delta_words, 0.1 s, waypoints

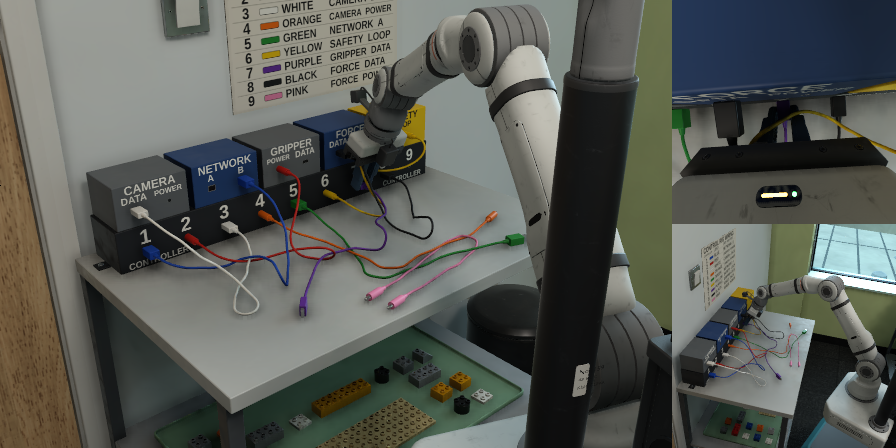R 40 534 1369, -27 91 33, 77 0 63, 17. Camera 574, -1 42 91, 100 2 0

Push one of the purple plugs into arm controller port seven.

R right 0 tipaway 1 tipleft 1 open 11
